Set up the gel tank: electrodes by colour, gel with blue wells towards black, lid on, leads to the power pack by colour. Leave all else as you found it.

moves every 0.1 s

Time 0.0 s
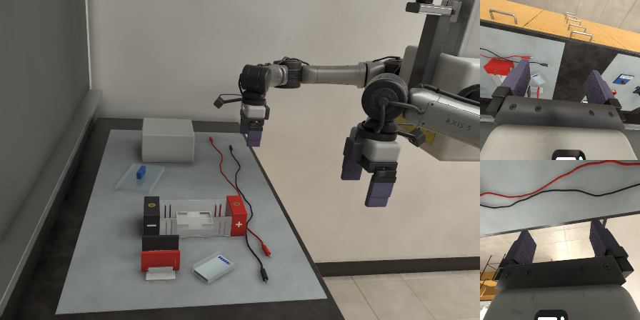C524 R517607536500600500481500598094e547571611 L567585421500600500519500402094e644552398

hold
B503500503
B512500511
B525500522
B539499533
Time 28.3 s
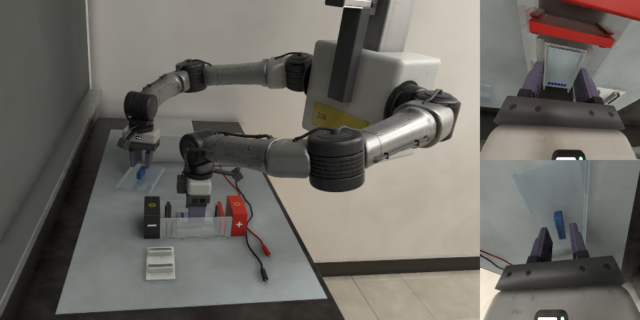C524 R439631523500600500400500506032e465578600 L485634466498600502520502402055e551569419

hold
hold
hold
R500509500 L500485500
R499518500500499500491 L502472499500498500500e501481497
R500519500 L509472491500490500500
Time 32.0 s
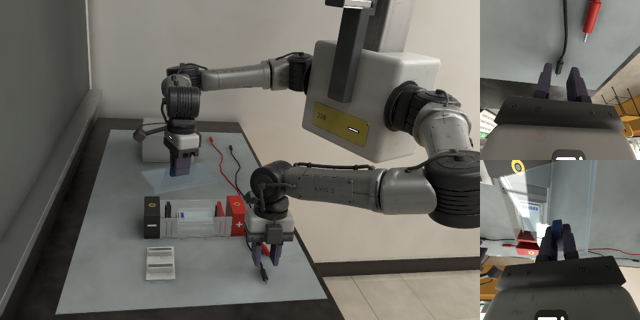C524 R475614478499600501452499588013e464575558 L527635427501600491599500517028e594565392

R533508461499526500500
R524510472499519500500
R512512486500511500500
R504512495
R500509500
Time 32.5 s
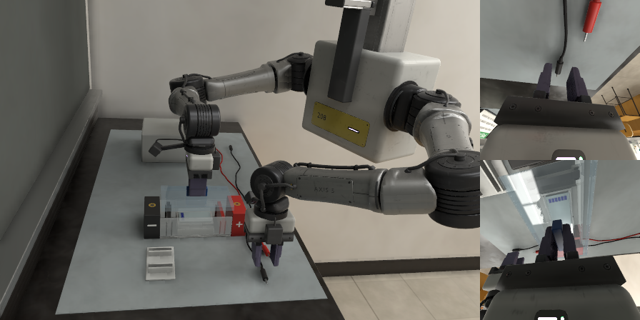C524 R485618465499600501480499598013e469580545 L527635427502600491599500517028e594566392

R499506501
hold
hold
hold
R499500499503500503500
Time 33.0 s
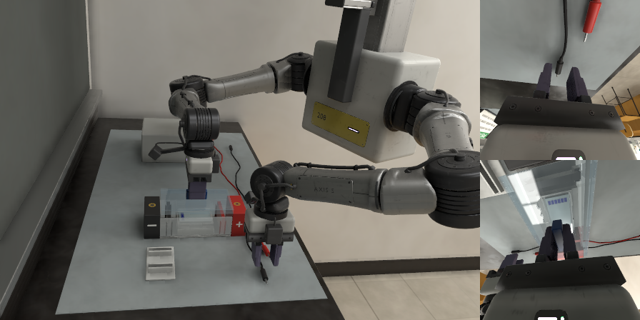C524 R485620465499600501480499598013e469581545 L527635427501600491599500517028e594566392

R499502498506500506500
R500505497506500506500
R501507498504500504500
R501506502
R502504504500500500500
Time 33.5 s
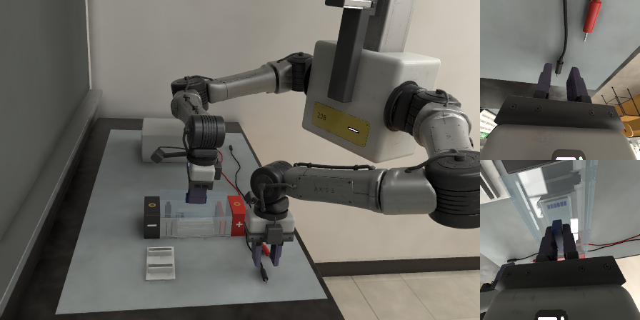C524 R485623465492599509480490598013e470580541 L527635427501600491599500517028e594566392

R501505504497500496500e497503509
R500508502494500494500e496507514
R499510501494500494500e497509512
R499508500495499496500
hold
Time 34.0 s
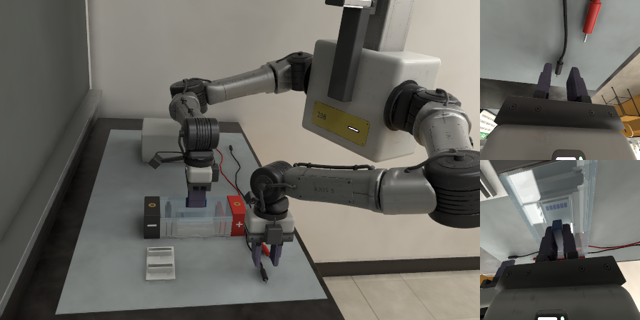C524 R485627466500600500480500598013e469583546 L527635427502600491599500517028e594565392

R500501500499500499500
R500500500
hold
R500500500500500500513
hold
hold
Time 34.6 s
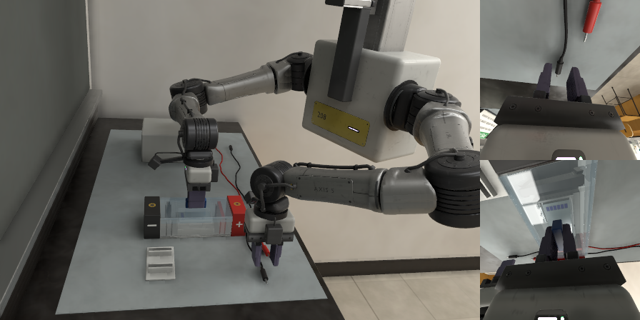C524 R485627466500600500480501598013e469583546 L527635427501600491599500517028e594565392

R500500500499501500500
hold
R500500500500500500500
hold
hold
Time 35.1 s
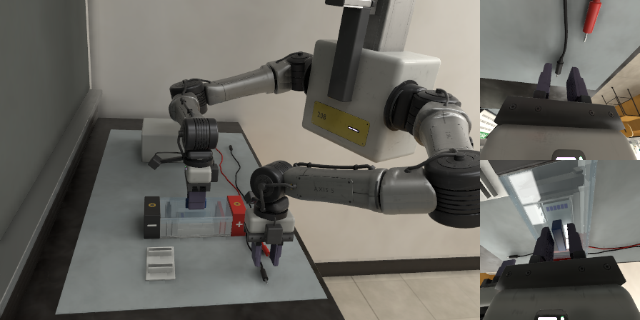C524 R485627466500600499480501598026e469584546 L527635427501600491599500517028e594565392

hold
R500489500 L500511500
R499478501 L500521501501500500493
R493468508 L500522501
R486468519 L499515500500500500472
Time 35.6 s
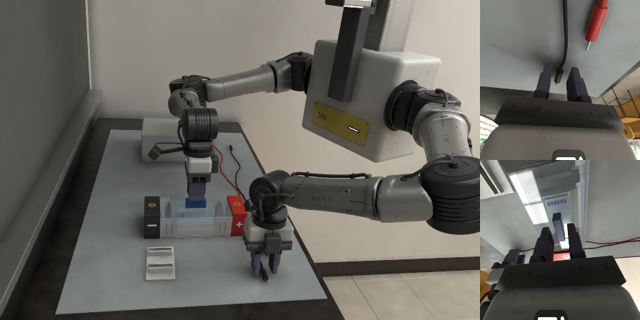C524 R484619467500600499480501598026e468580547 L527641427502600492599500517028e593569392

R474476536 L499508500
R465490549e484492552
R461498555e486494559
R464499552
R473496539
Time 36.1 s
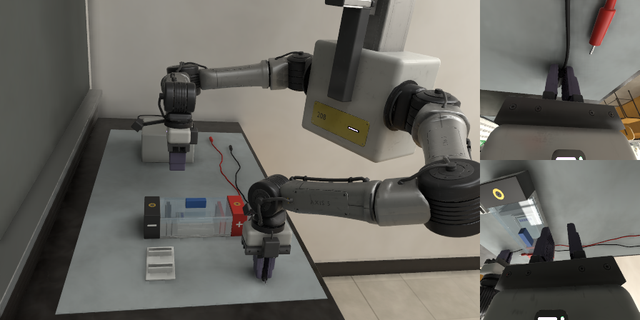C524 R470613487500600499480501598026e462576572 L526643427501600492599500517011e593570392

R483494525
R493495511
hold
hold
R500500500
L501500501
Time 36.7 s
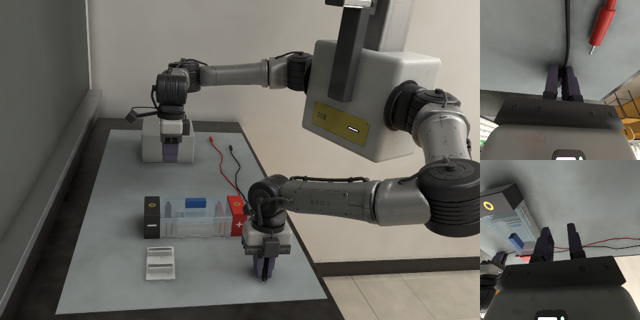C524 R464611497500600499480501598026e461575578 L526643427501600492599500517011e593570392

L501494501
L501486502
L499472508501500500500e500485499
L497461517502500500500e496480500
L496451528505499501500e495477500
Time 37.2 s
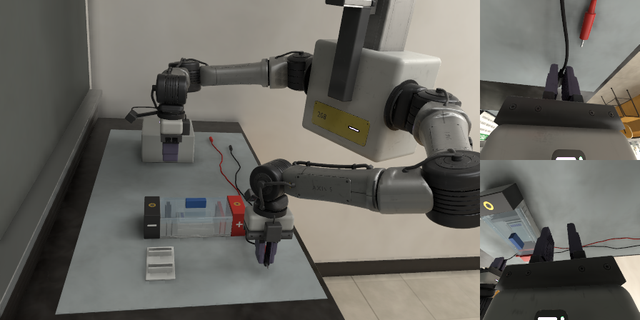C524 R464611497500600499480501598026e461574578 L526635429501600493599500517011e593565392

L497445536509499502500e495476502
L498442543515498503500
L498446547521497504500
L495452552529496506500
L492459554535495508500
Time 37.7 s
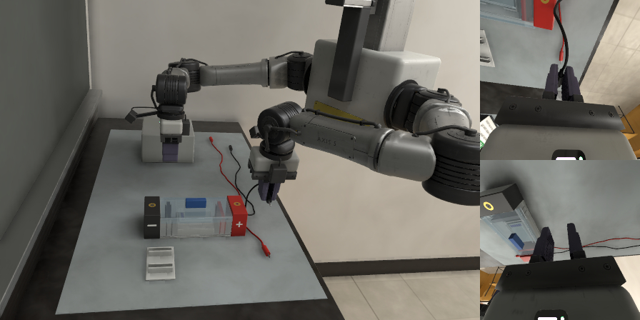C524 R464611497500600499480501598026e461575578 L525605453495597522598500521011e592557392

L488470551538495510500
L484479545540495512500
L477490537540494512500
L469498528540494513500e501551505
R500500500 L456507518538494513500e492562513
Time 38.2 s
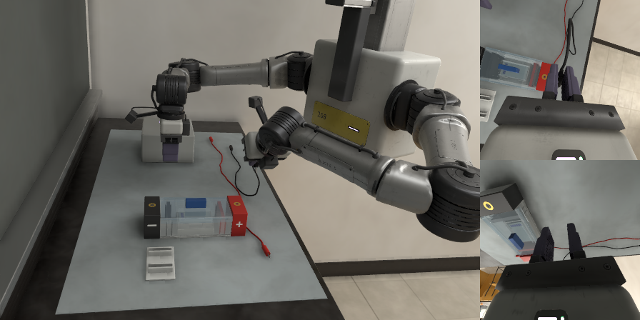C524 R464611497500600499480501598026e461575578 L516595474477559577596499530011e594574393

L445513508536494513500e483572523
L437519497530495512500e475569531
L434523487522496509500
L435523480514497506500
L438522477509497504500
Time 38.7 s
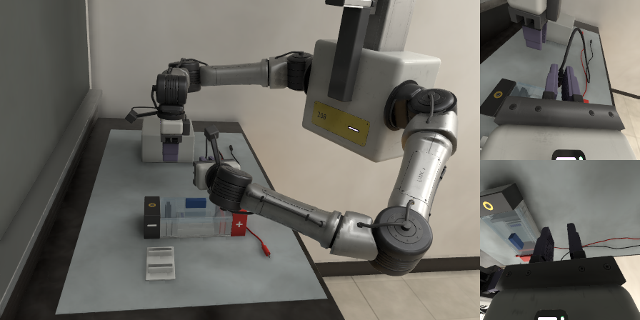C524 R464611497500600499480501598026e461575578 L489602474466516593594499535011e580603408

L449518479
L461515483502499501500
L478514489
L492514495500499500500
L500511499
